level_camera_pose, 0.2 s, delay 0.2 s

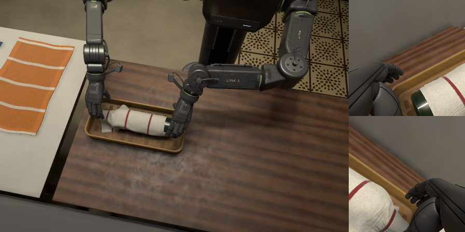R -240 877 404, 10 99 -12, -22 -10 -97, 70, tips 12 -2 104, 18 80 105, 3 81 105, -11 81 102, -24 81 89. L 8 865 349, -32 95 3, 16 2 99, 81, tips 12 21 98, 18 -99 98, 4 -100 100, -11 -100 96, -23 -94 81. Base. Camera 973, 2 92 39, 100 -2 0
R440719351510599488478490403070t500500500i500500500m500500500r500500500l500500500 L502716337468595503516502599081t500500500i500500500m500500500r500500500l500500500 B500500500

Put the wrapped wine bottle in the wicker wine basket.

R440707355509597476479478405070t500499500i500501500 L503704341466594492516515598081t500501500l499498498
